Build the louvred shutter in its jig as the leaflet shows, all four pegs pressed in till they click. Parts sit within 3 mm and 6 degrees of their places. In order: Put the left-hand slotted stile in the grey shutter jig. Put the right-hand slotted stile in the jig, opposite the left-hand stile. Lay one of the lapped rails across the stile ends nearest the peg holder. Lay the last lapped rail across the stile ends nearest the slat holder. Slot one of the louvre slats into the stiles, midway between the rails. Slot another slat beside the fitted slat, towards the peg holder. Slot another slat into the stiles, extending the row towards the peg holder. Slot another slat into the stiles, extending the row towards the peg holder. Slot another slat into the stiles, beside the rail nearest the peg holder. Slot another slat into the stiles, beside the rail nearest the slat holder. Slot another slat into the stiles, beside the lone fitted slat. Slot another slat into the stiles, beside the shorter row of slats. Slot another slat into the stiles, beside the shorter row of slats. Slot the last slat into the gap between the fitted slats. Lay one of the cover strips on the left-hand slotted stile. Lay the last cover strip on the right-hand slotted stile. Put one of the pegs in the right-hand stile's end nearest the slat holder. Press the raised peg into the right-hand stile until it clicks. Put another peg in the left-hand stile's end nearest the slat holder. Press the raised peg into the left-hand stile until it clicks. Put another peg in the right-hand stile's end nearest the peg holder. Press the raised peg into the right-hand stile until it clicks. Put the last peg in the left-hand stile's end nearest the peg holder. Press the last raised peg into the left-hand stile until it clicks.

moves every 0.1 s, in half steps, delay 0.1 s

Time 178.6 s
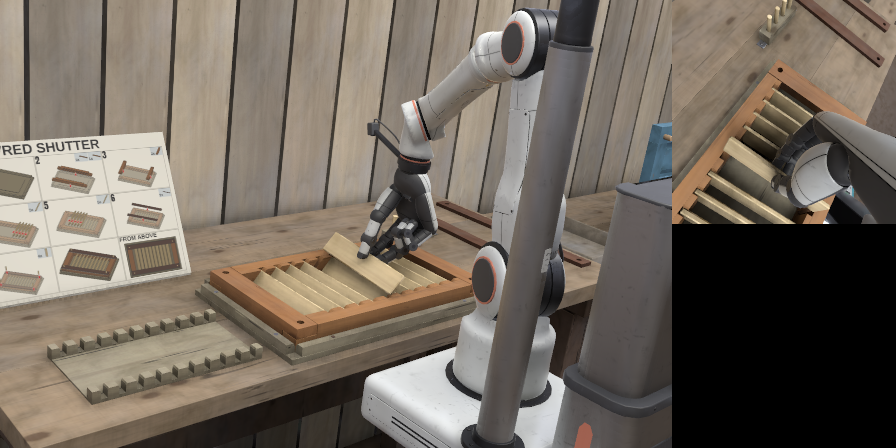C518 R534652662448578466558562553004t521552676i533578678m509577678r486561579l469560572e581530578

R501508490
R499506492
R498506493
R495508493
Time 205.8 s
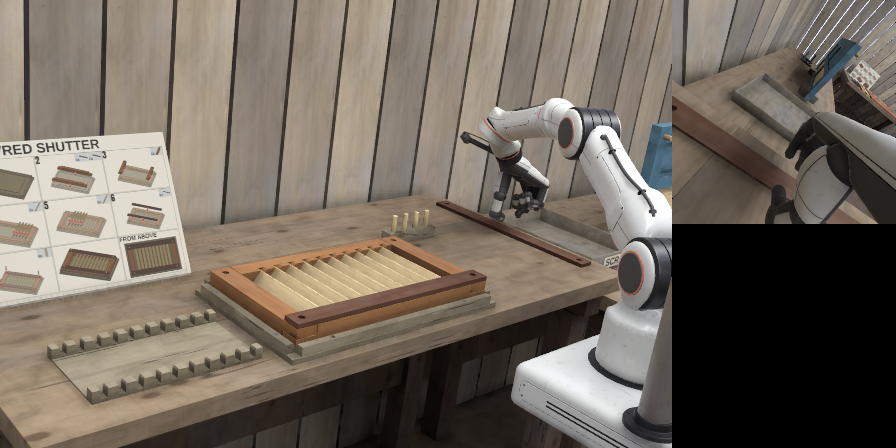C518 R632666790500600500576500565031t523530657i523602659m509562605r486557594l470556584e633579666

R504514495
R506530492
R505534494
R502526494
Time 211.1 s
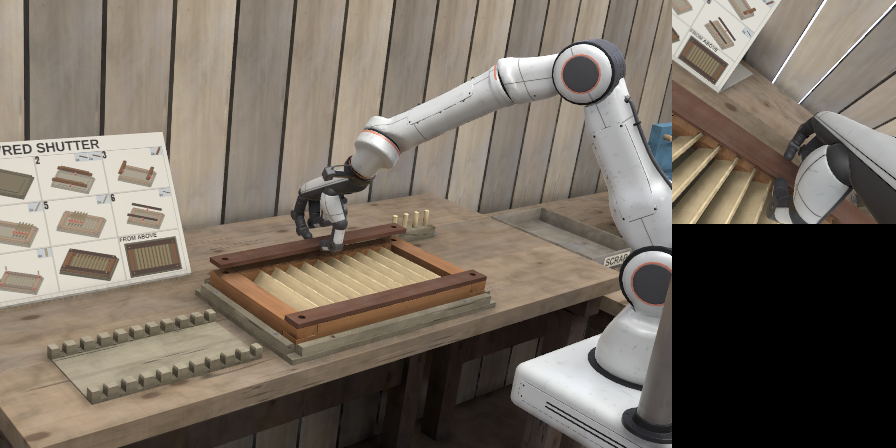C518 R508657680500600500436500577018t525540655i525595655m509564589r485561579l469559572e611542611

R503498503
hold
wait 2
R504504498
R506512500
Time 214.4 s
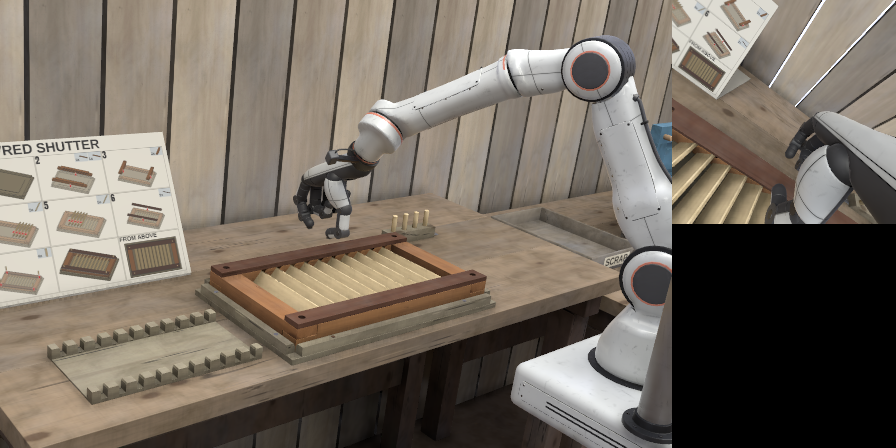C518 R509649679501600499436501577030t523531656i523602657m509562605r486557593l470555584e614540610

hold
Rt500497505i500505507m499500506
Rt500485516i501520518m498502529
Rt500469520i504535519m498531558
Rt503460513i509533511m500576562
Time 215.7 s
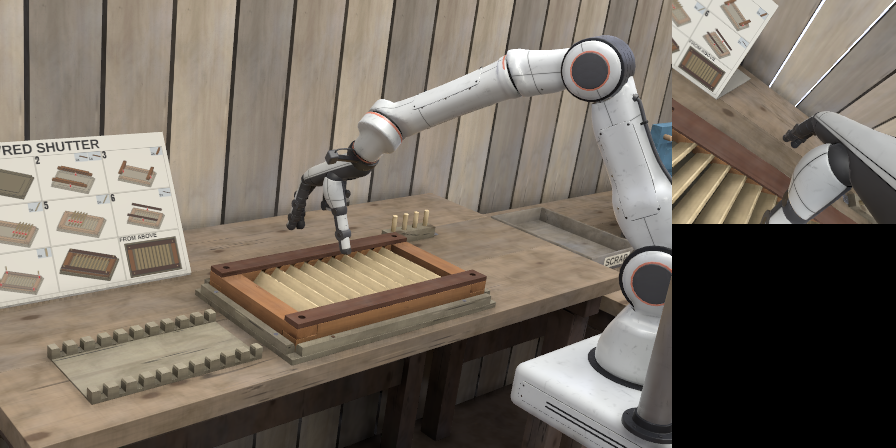C518 R509649680501600499436501577136t521484675i534649677m509649678r486557594l470555584e614540610

R535488542500506500500t500513501i500489501m500488500
R543486552500506500500t500512500i500489500m500488500
R548486558500506500500t500512500i500489500m500488500
R551486561502506501500t500512500i500489500m500488500
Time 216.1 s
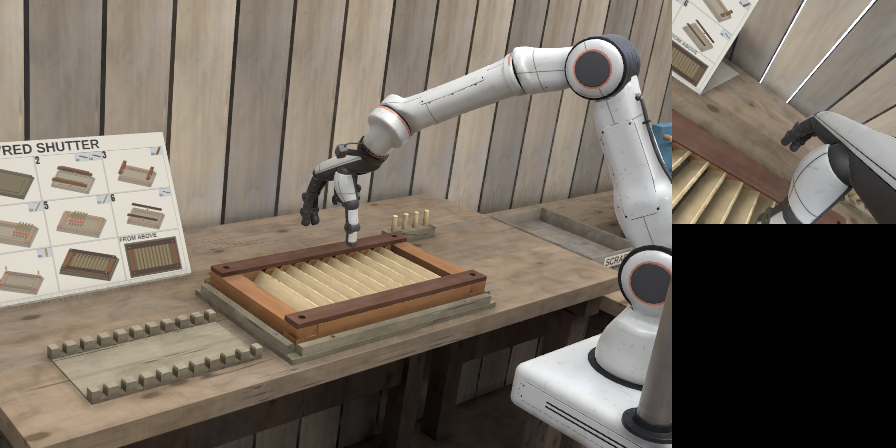C518 R515648688501600499438501579116t521499677i534637678m509637678r486557594l470555584e617540612

R551486561502508501500t500514500i500489500m500488500
R551486561500508500500t500512500i500489500m500488500
R549488562500508500500t500510500i500489500m500488500
R549490562500508500500t500509500i500489500m500488500
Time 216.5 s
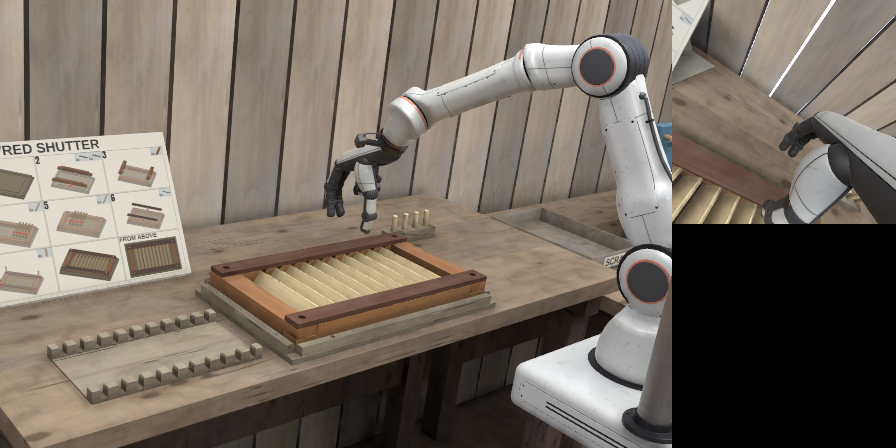C518 R526645702500600499443501582085t521516677i534622678m509621678r486557594l470555584e620539615

R551492561501506498500t500509500i500488500m500488500
R551492561503506500500t500509500i500488500m500488500
R551494561503508500500t500509500i500487500m500488500
R551496564501508498500t500509500i500487500m500488500
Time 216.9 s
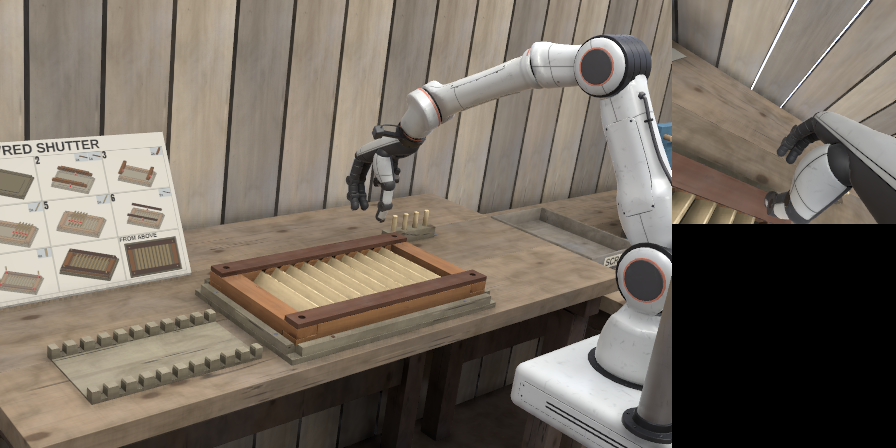C518 R537643716500600499447501585058t521527677i534607678m509605678r486557594l470555584e623540620

R551500564500508500500t500509500i500487500m500488500
R552502562502508501500t500510500i500492500m500494500
R551502561503508500500t500510500i500493500m500495500
R549504562503508500500t500503499i500496499m500497499
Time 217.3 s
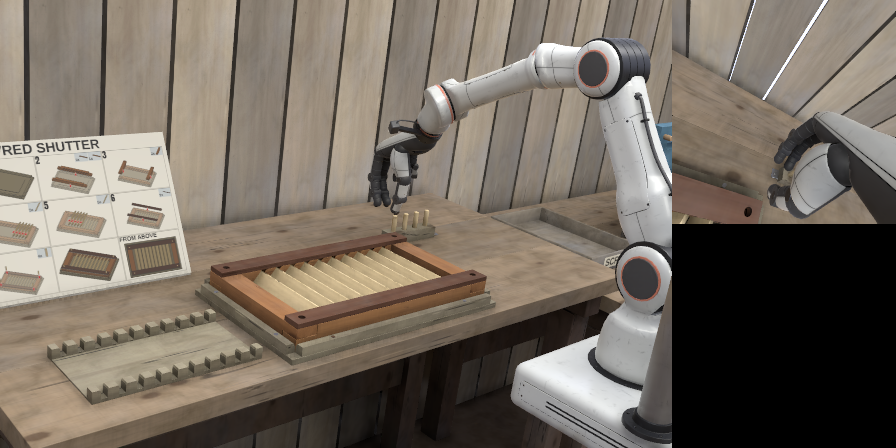C518 R548644731500600499452501588032t521538677i534591678m509591678r486557594l470555584e624542625

R548506561502506501500t501514496i499489497m500490497r500501497l500501498
R551508561500506500500t500502500i500499500m500498500r500500501l500500501
R552510562501508498500t501511498i499495499m500496499r500500499l500500499
R549512562503508500500t499494502i500504501m500503501r500500502l500500501
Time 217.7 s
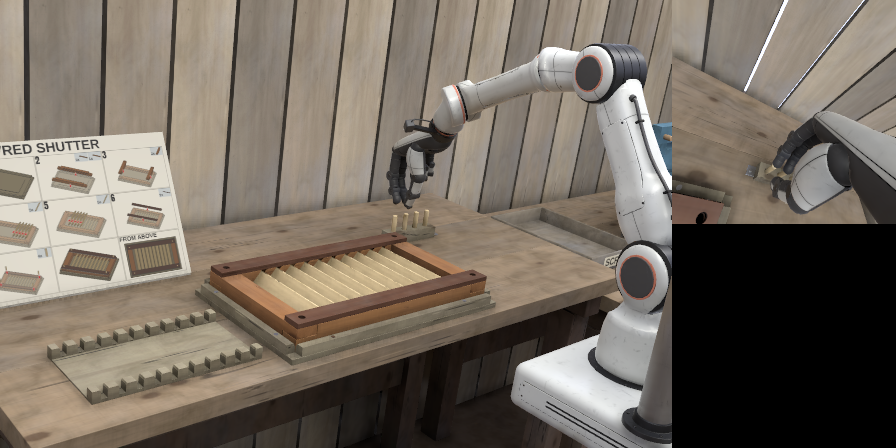C518 R559645745500600499457501590012t522550675i533583677m509584676r486557592l470556583e626545633

R549514560503508500500t500497501m500502501
R548512558503506500500i501504501r500500501
R545512556502506501500
R540512549502506501500
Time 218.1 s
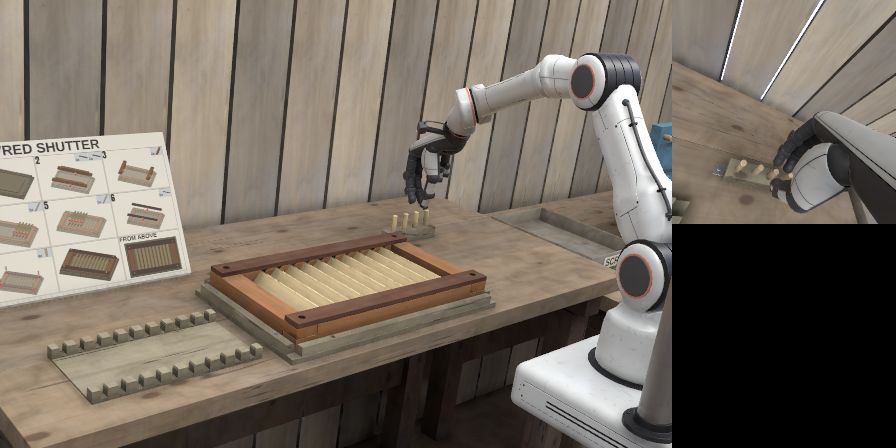C518 R569649759500600499462501592019t522546676i533586678m509587678r486557594l469556584e627551641

R533508538503506500500
R522504526
R511500512
hold
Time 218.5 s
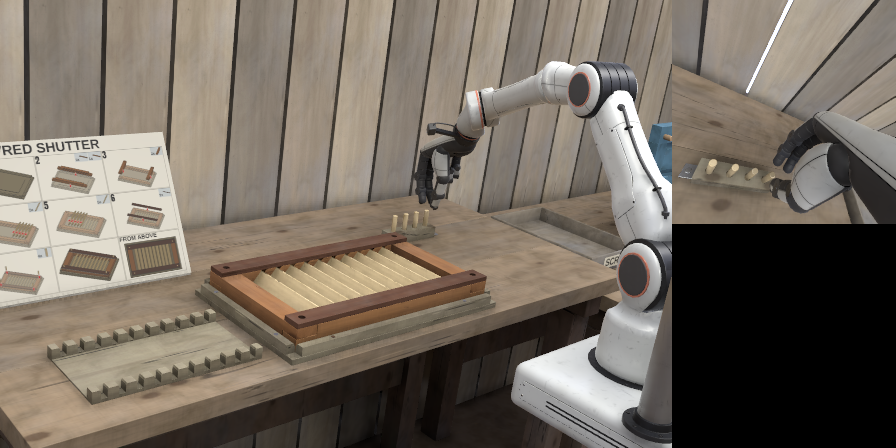C518 R576651768500600499465500594019t522546676i534587678m509587678r486557594l469556584e629555646

R501498498
hold
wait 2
R500498497
R498498496
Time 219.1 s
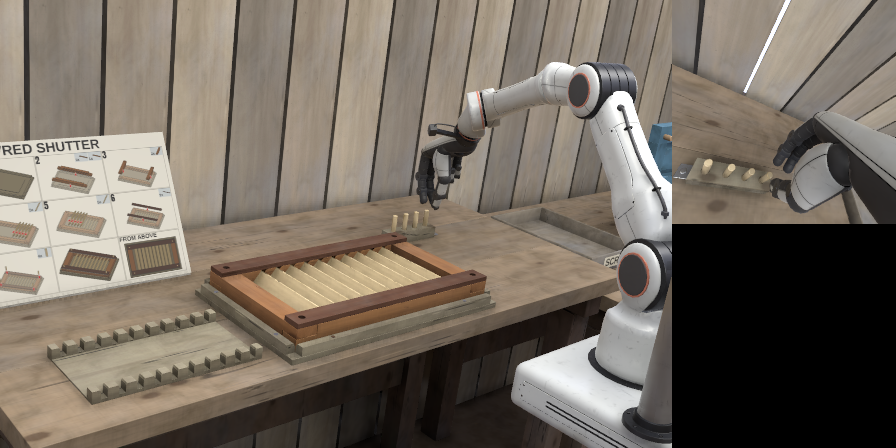C518 R577651768500600500465500594019t522546676i534587678m509587678r486557594l469556584e629555647

hold
hold
hold
R495512493500502500500
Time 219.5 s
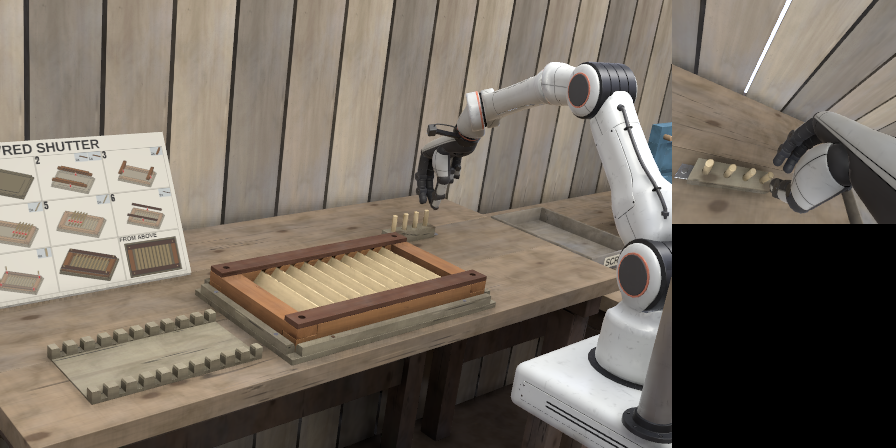C518 R577651768500600500465500594019t522546676i534587678m509587678r486557594l469556584e629555646

R488526490
R491534492
R498530496
R500516497
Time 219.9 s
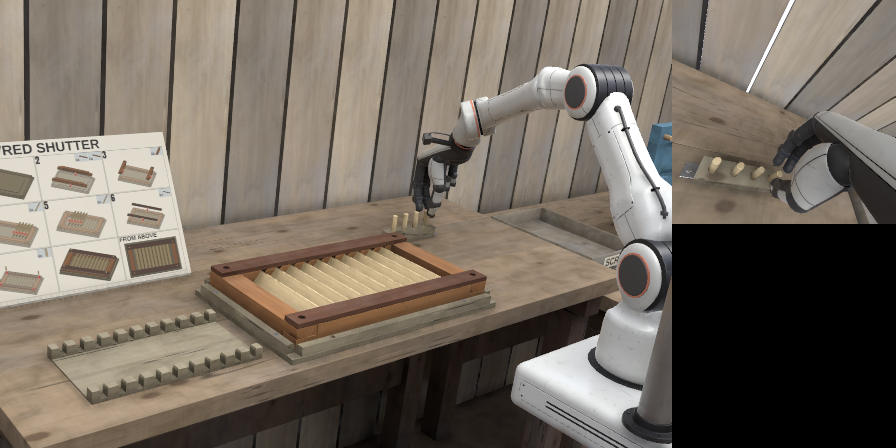C518 R575657767500600500466500594019t522546676i534587678m509587678r486557594l469556584e627556647

hold
hold
R501498498t500502500i500498500m500497500
Rt500505500i500495500m500495500
Rm500495500
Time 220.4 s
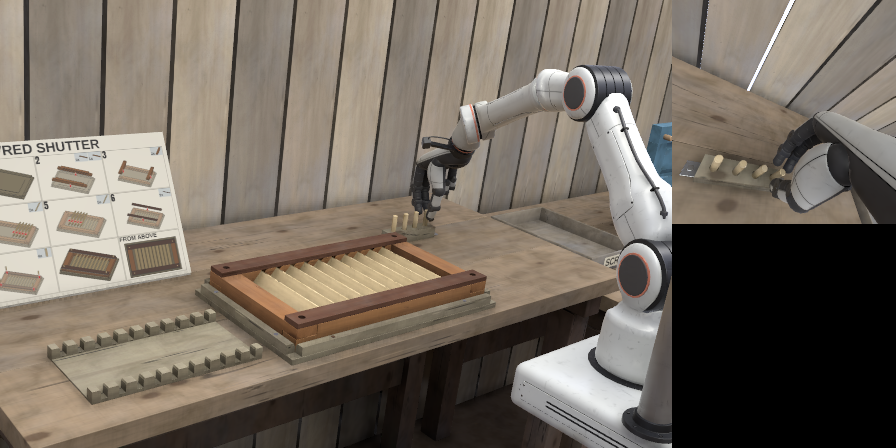C518 R575658767500600500466500594019t522547676i534587678m509586678r486557594l469556584e627557648

Rt500504500i500495500m500495500
Rt500503500i500495500m500495500
Rt500503500i500495500m500495500
Rt499504500i500495500m500495500
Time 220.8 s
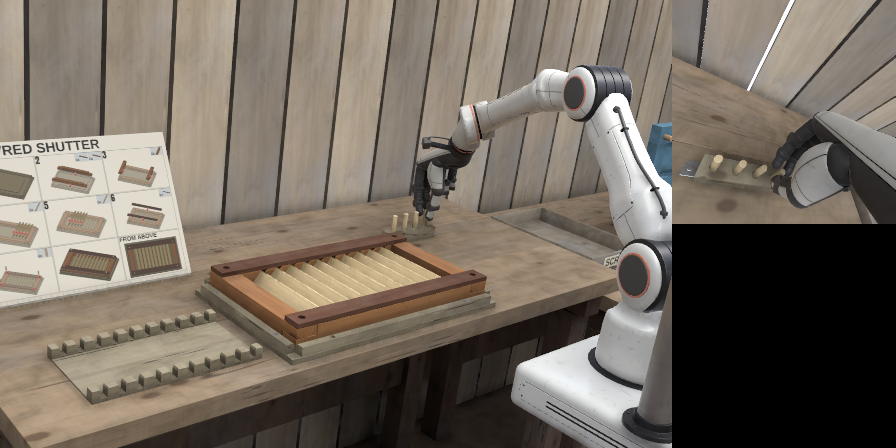C518 R575659767500600500466500594007t522552676i534580678m509579678r486557594l469556584e627557648

Rt499499500i500495500m500495500
Rt500504499i499498499m500499499r500500499
Rt501509497i499498498m500498497r500500496l501500497
Rt501512496i499498498m500498497l501501496
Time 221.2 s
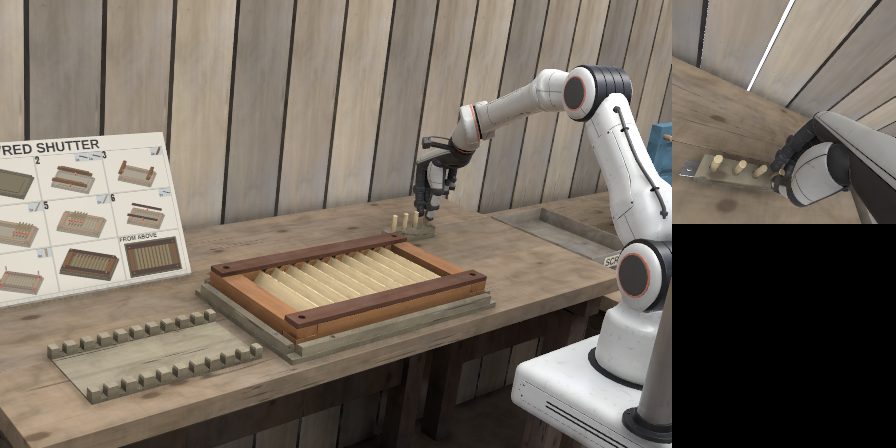C518 R575658767500600500466500594002t521552677i534575678m509575678r486557594l469556584e627557648

Rt501511497i499495499m500495498r500500496
R501494498i498494498r500500496l501501496
R501476498r500500496
R501456498r500501496l501501497
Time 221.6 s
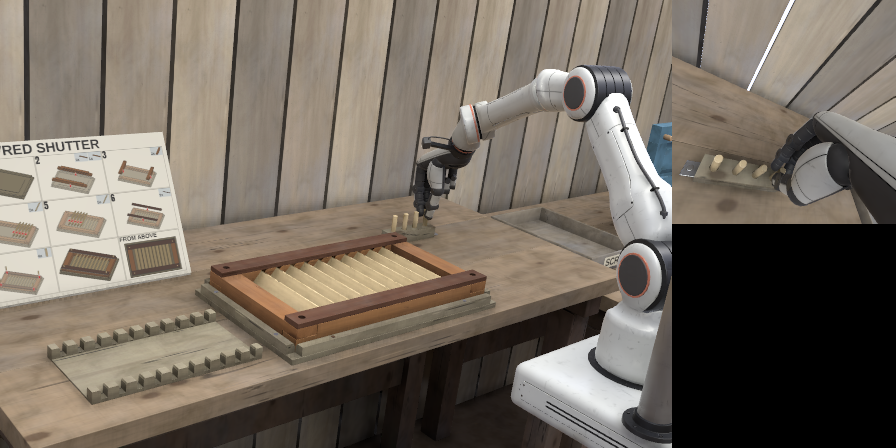C518 R575658767500600500466500594000t522555676i534577678m509576678r486557588l470557580e627557648

R500440497t501510497i499494498m499495498r500501496l500501497
R498434493r500501496l500501497
R485424480r500501496l500501497
R470416464t500511496i498494498m500494497l500501497
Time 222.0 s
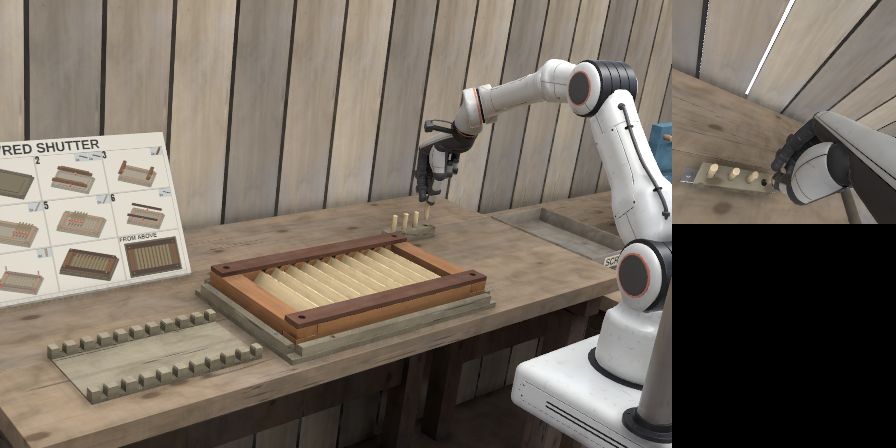C518 R575647766500600500466500594000t522556676i534576678m508575678r486558583l470558575e628553644

R453436444r499502498
R440464429
R431486421
R428494418r500502499
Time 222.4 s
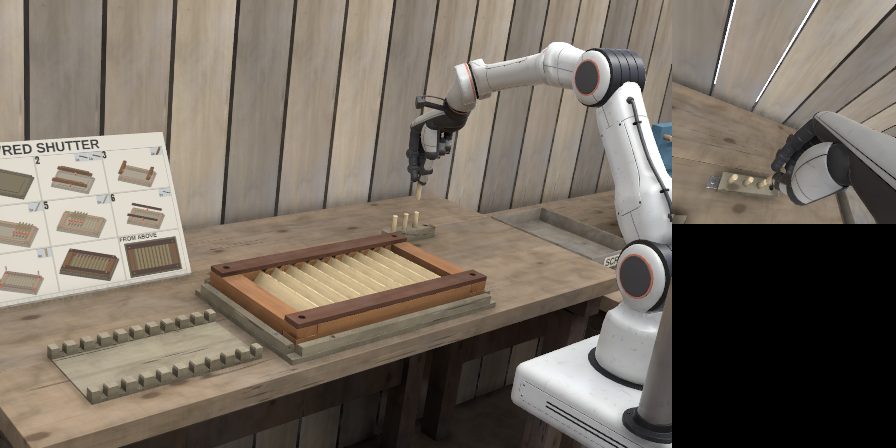C518 R565634755499600501466499594000t522556676i533576678m508575678r486560580l469559573e627547635

R430500418498500499500
R429500417
R431498421
R428498418
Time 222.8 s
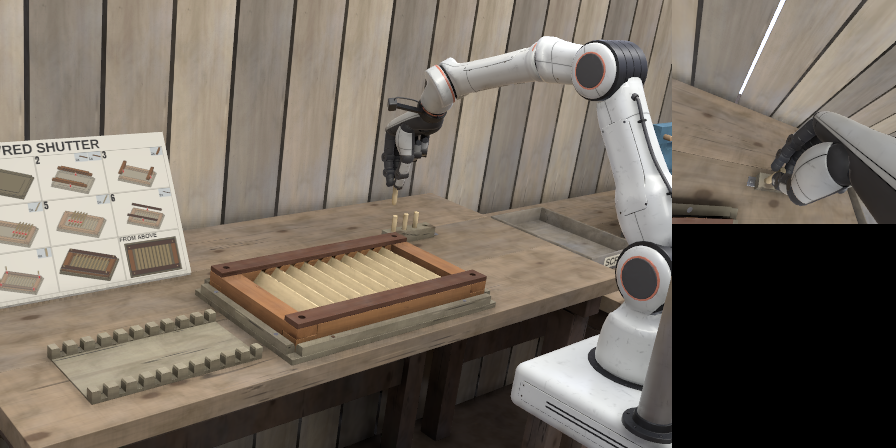C518 R549633738500600501466499594000t522556676i533576678m508575677r486561580l469559572e623543626

R430498418
R432498419
R434500421
R431498421
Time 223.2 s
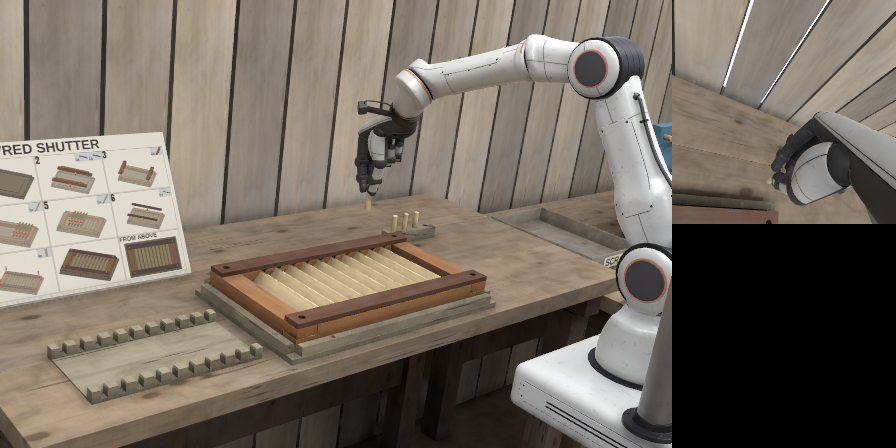C518 R533633719500600501466500594000t522556676i533576678m508575677r486561580l469559572e620541619

R429498420
R431498421
R432498422
R432498419
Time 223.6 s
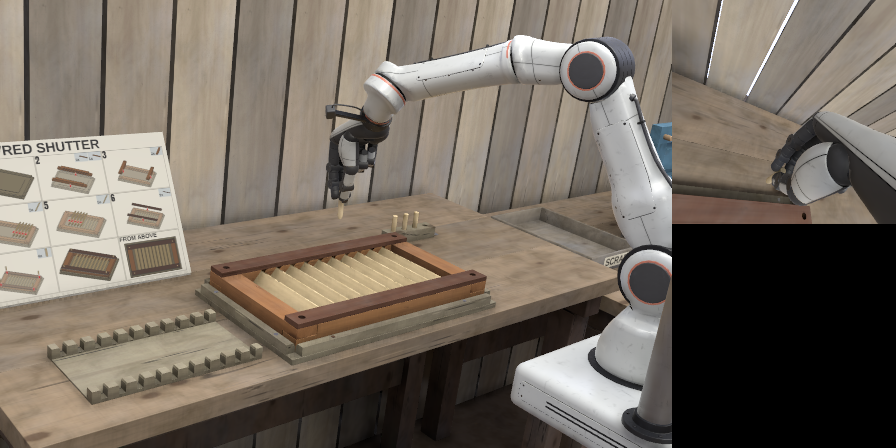C518 R517633702500600500466500594000t522556676i533576678m508575677r486561580l469559572e614541614

R430500418
R430500418
R432502422
R429504420
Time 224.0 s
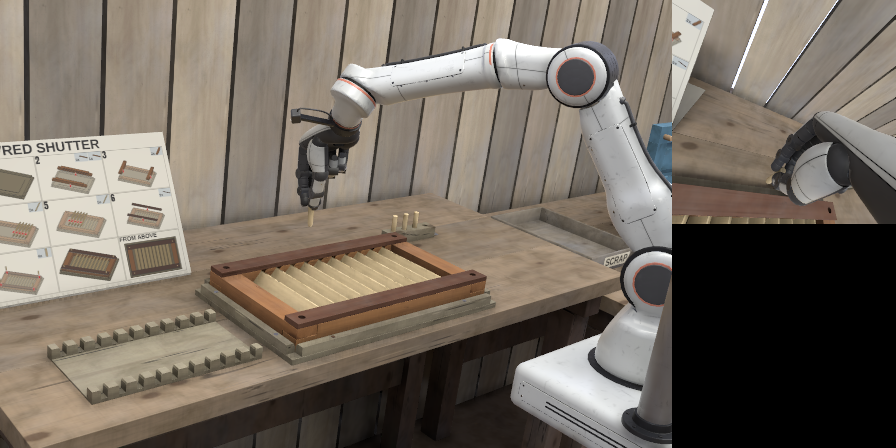C518 R501633684500600500466500594000t522556676i533576678m508575677r486561580l469559572e607544610

R430506418
R432508419
R432510422
R432512422
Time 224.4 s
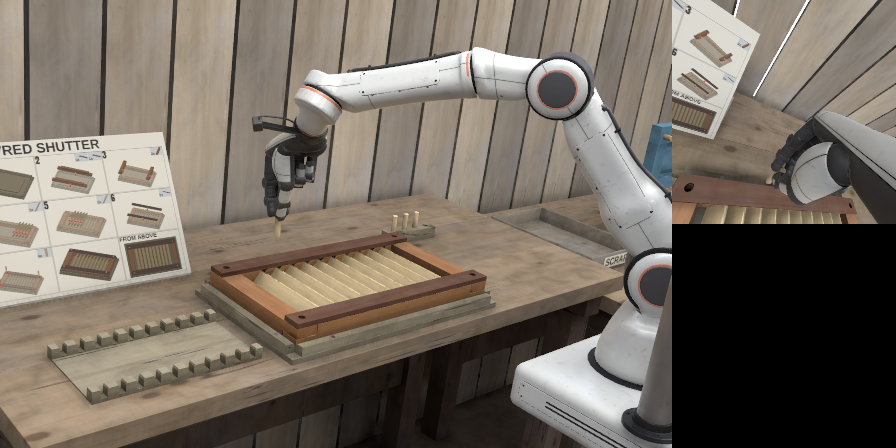C518 R485635666500600500466500594000t522556676i533576678m508575677r486561580l469559572e597549605

R434512423
R438512427
R451510440
R467506459
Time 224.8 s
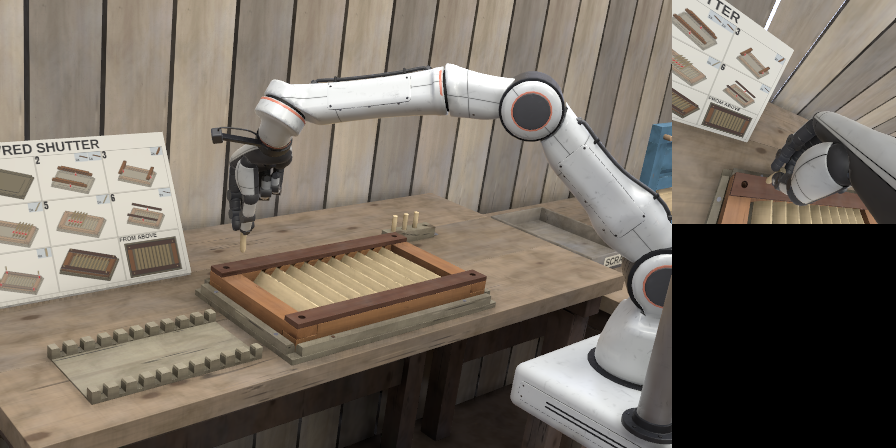C518 R470638649501600500466500594000t522556676i533576678m508575677r486561580l469559572e586558600

R484502479
hold
R503496500
hold
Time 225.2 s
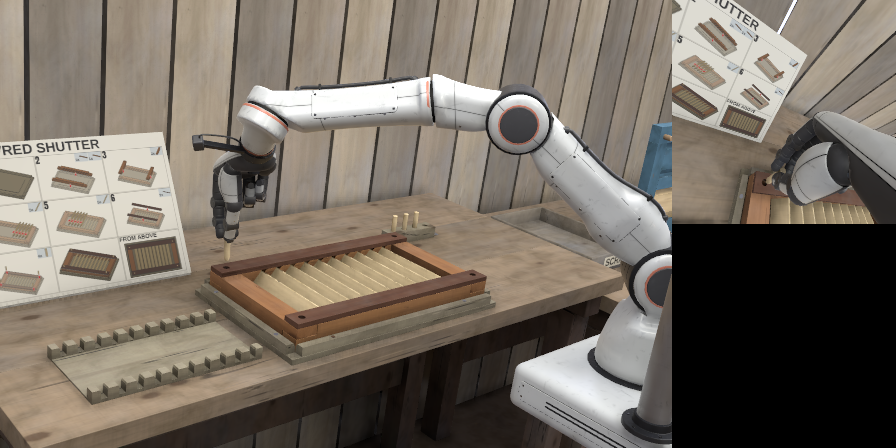C518 R465640643501600500466500594000t522556676i533576678m508575677r486561580l469559572e583562598

R503498500
R503502500503500503500
R504502498505500504500
R505502497503500505500
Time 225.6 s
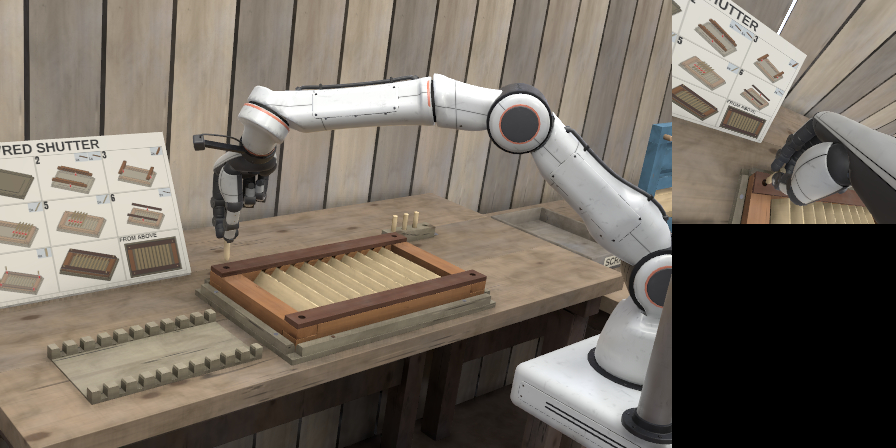C518 R465640643500600501466499594000t522556676i533576678m508575677r486561580l469559572e583562598

R505504497503500505500
R504510498505500504500
R504514498
R504518498
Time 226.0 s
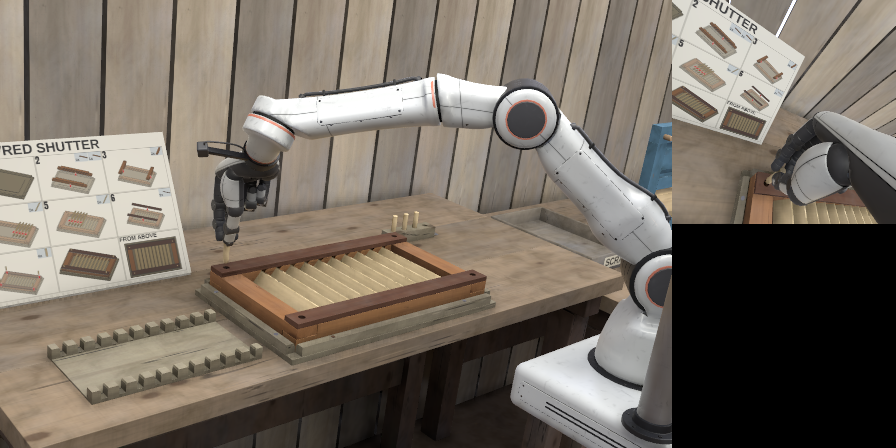C518 R465642643496600504466495594000t522556676i533576678m508575677r486561580l469559572e584560597

R503518500
R503520500
R504524501
R503526500
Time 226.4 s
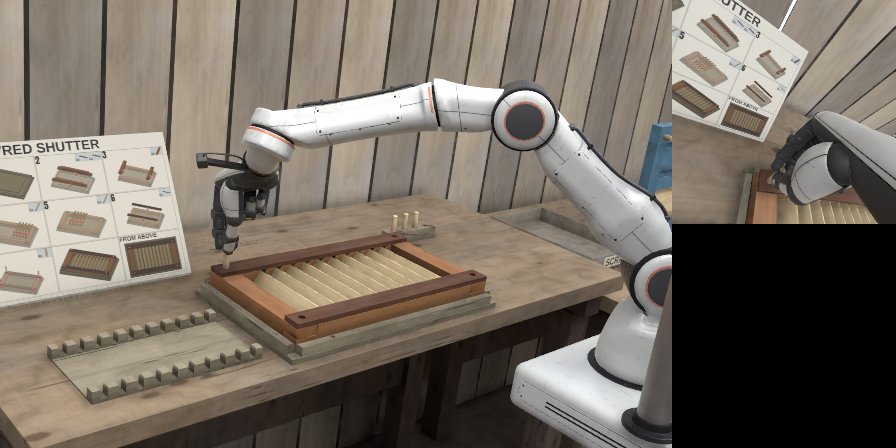C518 R465646642496600504466495594000t522556676i533576678m508575677r486561580l469559572e584560597

R503526500
R503514500
R503502500
hold
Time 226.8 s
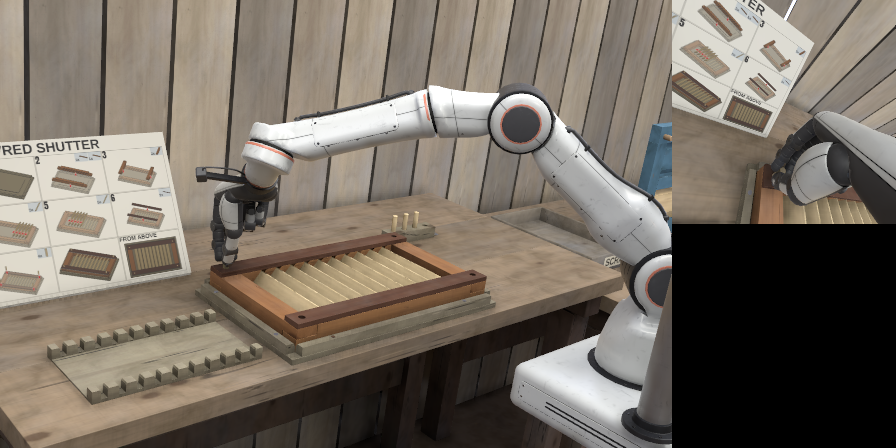C518 R465652642496600504466495594000t522556676i533576678m508575677r486561580l469559572e583562597

hold
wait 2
R504498501
hold
R504496501
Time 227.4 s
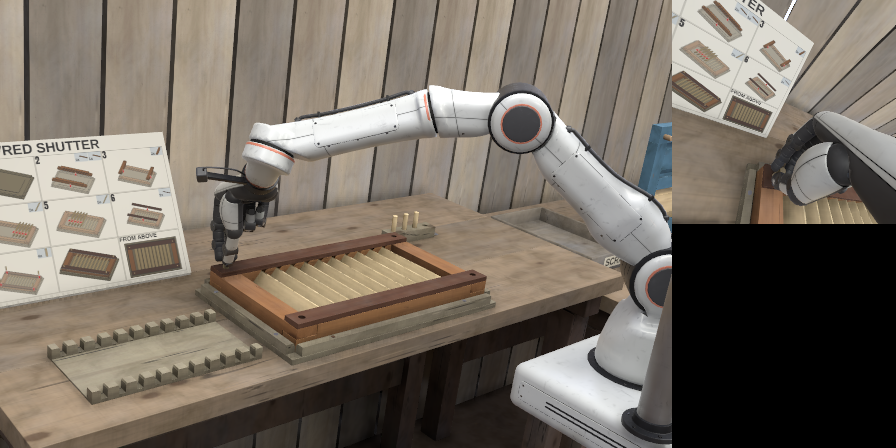C518 R465652643496600504466495594000t522556676i533576678m508575677r486561580l469559572e583561597

hold
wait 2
Rt500509497i499495498m500496498r500500501l500500501
Rt500501499i500501499m500502499r500498505l502497503
Rt499493500i500507500m500509500r500495508l501498506
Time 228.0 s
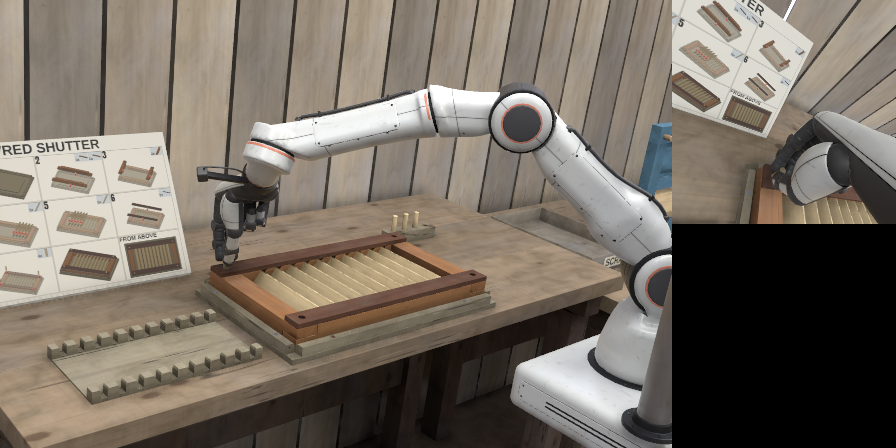C518 R465652643496600504466495594000t522556676i534576678m508575677r486561580l469559573e583561597

Rt499491501i500509500m500510501r500498506l501498507
Rt499491501i500508500m501510501r500499504l500499505
Rt500496501m501504501r500500503
Ri500501500m500501500r500500503l500500502
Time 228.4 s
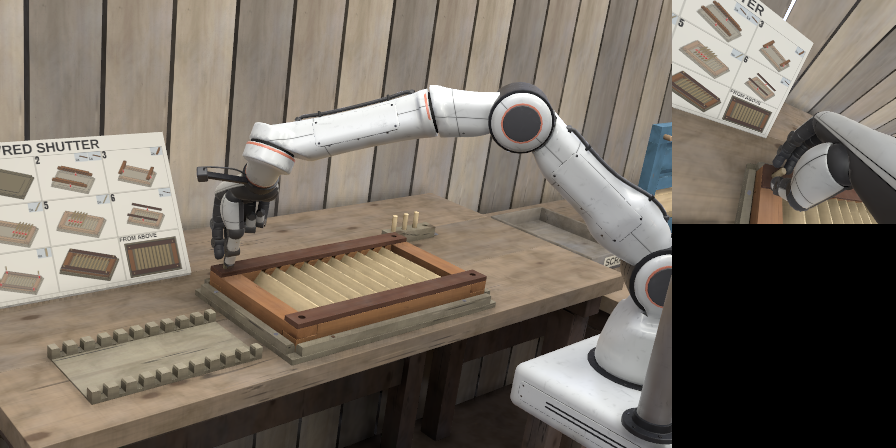C518 R465652643496600504466495594016t521548676i534585678m509586678r486558588l470556580e583561597

Rr500500503l500500503
R503486500r500500503
R503466500r500500503l501500502
R500456506
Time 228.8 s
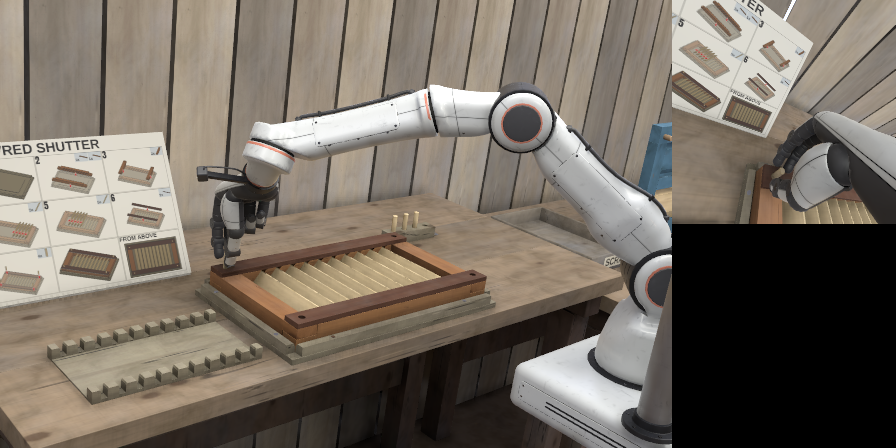C518 R465651643496600504466495594019t521547677i534586678m509587678r486557592l469556583e583561597

R497466516497500497500r500500501
R493484523494500495500
R492500525494500495500
R496512517497500497500
